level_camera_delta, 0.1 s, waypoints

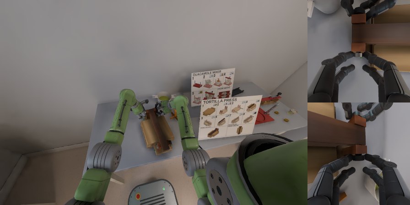R 40 638 513, -47 78 41, -25 -56 79, 23, tips 18 -19 147, 18 20 147, -18 17 147, -18 -17 147. L -84 638 469, 27 94 20, 31 12 -94, 21, tips 19 18 147, 18 -19 147, -18 -17 146, -18 17 146. Base. Camera 730, 0 74 68, 100 0 0

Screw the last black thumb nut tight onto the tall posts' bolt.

R500500499451500483482t500525488i500466482m500468483r500532482 L499499501552500518481t500469482i500543472m500540474r500459474 B500500500
